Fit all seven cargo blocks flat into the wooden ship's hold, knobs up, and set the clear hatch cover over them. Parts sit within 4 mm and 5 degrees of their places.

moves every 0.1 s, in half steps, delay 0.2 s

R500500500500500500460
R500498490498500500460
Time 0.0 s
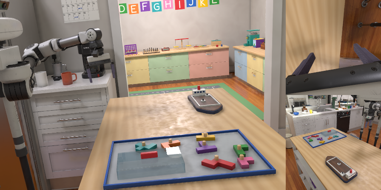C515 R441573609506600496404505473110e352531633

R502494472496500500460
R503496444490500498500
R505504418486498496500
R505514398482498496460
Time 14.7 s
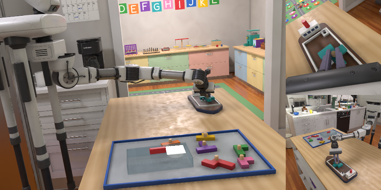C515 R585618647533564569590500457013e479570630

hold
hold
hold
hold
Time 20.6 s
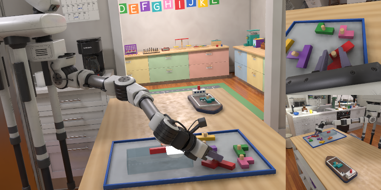C515 R555623474576559527533500406030e476569539

hold
hold
hold
hold
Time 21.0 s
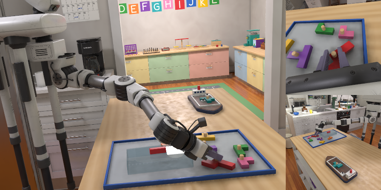C515 R555623474576559527533500406017e476569539

hold
R500498500
R500488500
R500472500
R500454500
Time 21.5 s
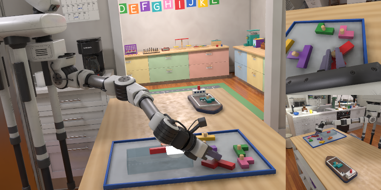C515 R555622474576559527533500406013e476569539

R500446500
R500462500
hold
hold
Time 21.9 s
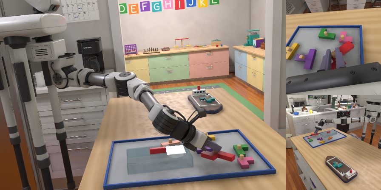C515 R555614474576559527533500406013e477565540

hold
R503492518500502500500
R507482537500504500500
R516478566500506500500
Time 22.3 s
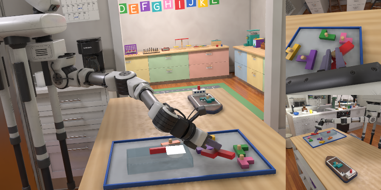C515 R555613475577559526533500405013e478563542

R520478588500510500500
R524480609500512500500
R526482619500514500500
R527482623500514500500
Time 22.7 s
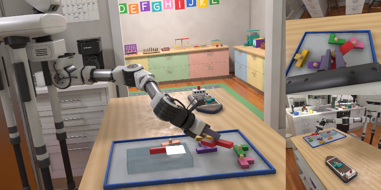C515 R559608492578558521526500403013e488558565

R527484623500514502500
R527486625500514500500
R527488625500514500500e487476630
R525488624500514500500e477476628
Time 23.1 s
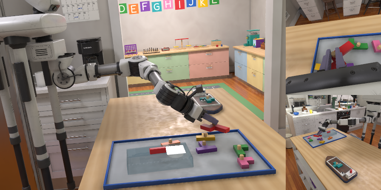C515 R563605515580559514517500401013e491554587

R525488624500514500500e469480620
R527490623500514500500e459484619
R527492625500514500500e453486610
R525492626500514500500e448486603
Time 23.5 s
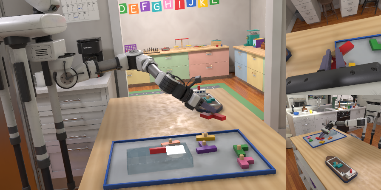C515 R569603544581559504505500400013e484549621

R525492626502514500500e444486594
R525492624502514500500e442486584
R525494624500514500500e441488576
R525494624500514500500e441488568
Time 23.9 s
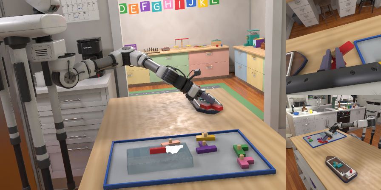C515 R573602567581559497496500400013e475547637

R525496626500514500500e443484557
R525496626500514500500e451478544
R524498622500514500500e459468530
R523498612500514500500
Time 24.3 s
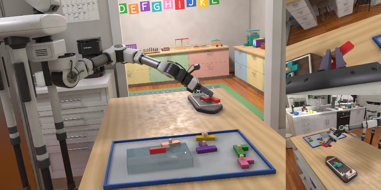C515 R579601596580559488485500401013e461543653

R519500604500512500500
R518500598500512500500e484498513
R518500598500510500500e481554530
R520504598500510500500e478600537
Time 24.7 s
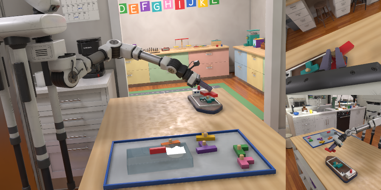C515 R583601619578559481476500403013e456538656

R520510608500512500500e488610525
R521512616502514500500
R522516618502516500500
R521520614500516500500
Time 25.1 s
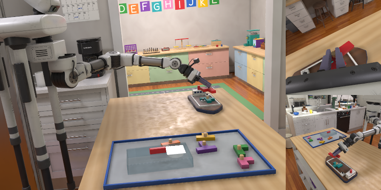C515 R588602642576559474468500405013e453559661

R516534597500512500500
R512540575502508498500
R508538543
R503532518
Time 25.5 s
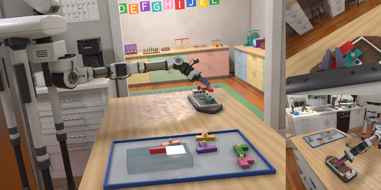C515 R591608662574559467459499409013e462570653

R501524504
R500514502
hold
hold
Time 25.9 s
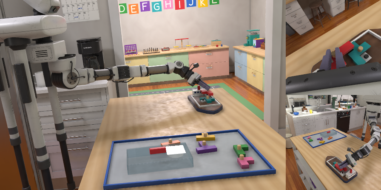C515 R591613664574559467459500409013e464573650

hold
R500502500
R500506500
R500508498
R500508498
R498510500
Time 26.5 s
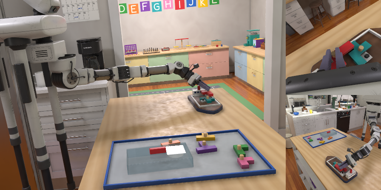C515 R592614664574559467459500409013e464573650

R498510502
R500510500
R500510500
R500510500
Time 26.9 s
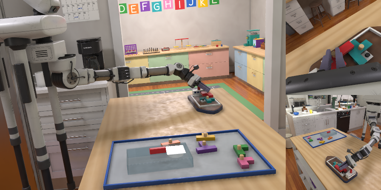C515 R591616664574559467459500409013e464574650

R500508500
R502508500
R500510500
R500508500
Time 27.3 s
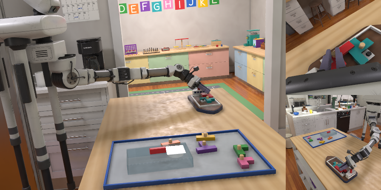C515 R591618664574559467459500409013e464575650

R500506500
R500504500498500500500
R500500500500500500500
hold
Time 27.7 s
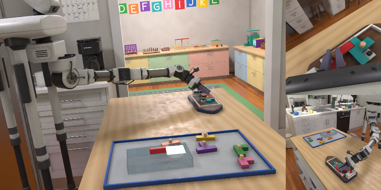C515 R591619664574559468459501409013e465575649

R500500500
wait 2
R500500500498500500500
R500500500498500500510
R500500498498500500507
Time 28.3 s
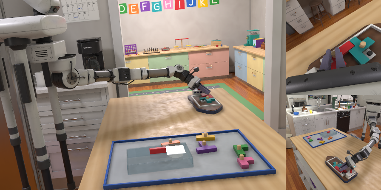C515 R591619664574559468459501409013e465575649

hold
hold
hold
R500488500
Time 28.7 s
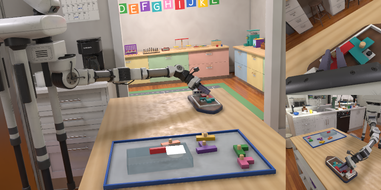C515 R591619664574559467459500409022e465575649

R500470500
R498456478500502500500
R496452444500506500510
R493462408500512500500
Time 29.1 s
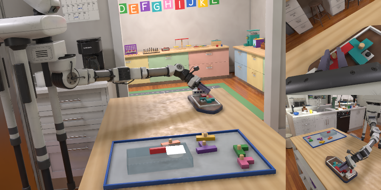C515 R591615663574559467459500409020e463573651

R491470386500514498500
R491480372500516500500
R490486368500516500500
R490488368500516500500
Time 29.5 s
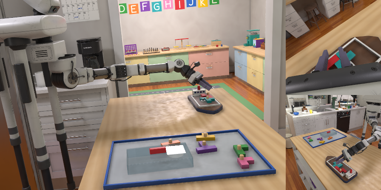C515 R590607643571558461452500412030e459570656

R488492368500516500500
R488492368498516500500
R488494368498516500500
R488494366500516500500
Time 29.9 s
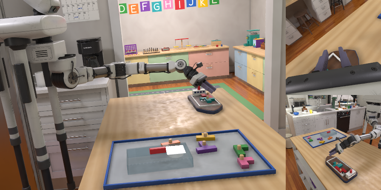C515 R588605619567559454443500418030e459568656

R488496368500516500500
R488498368500516500500
R490498368500516500500
R490500368500516500500
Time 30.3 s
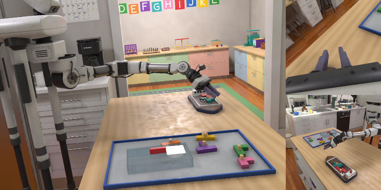C515 R585604588560559446433500425030e466564649

R488502368500516500500
R488502368500516498500
R488502368498516500500e540490440
R488502368498516500500
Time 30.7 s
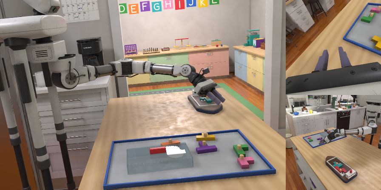C515 R583605560554559439425500434030e475563639

R488502368500514500500
R486504368500514500500
R486506370500516500500
R486510370500516500500
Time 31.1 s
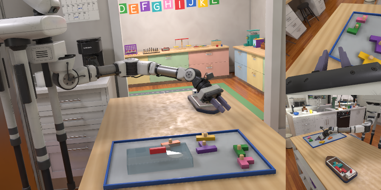C515 R580605532547558434418500442030e483562623

R489512372500516500500
R488512382500514498500
R489514398500512498500
R492514424500508500500
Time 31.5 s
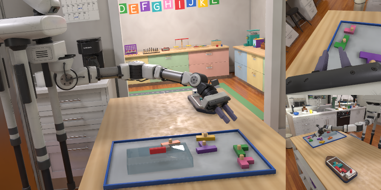C515 R578607505538559429412499452030e489565604

R495514450
R497514474500502500500
R501512492
R500508500
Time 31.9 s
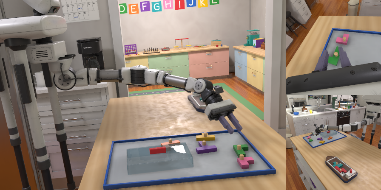C515 R576610491535559427410500457030e490568594

hold
R500500500
hold
hold
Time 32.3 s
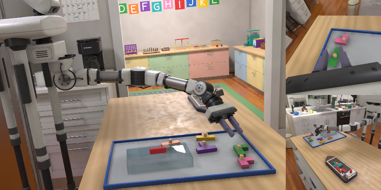C515 R577612490535559427410500457030e490569594

R503508495
R510520488
R511536484
R508546488
R505540493
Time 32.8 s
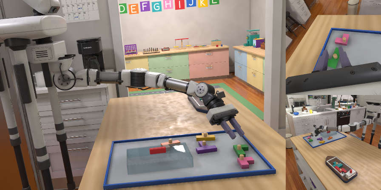C515 R578616488534559427410500457030e490572589

R502532498
R500520500
R500514502
R500506500
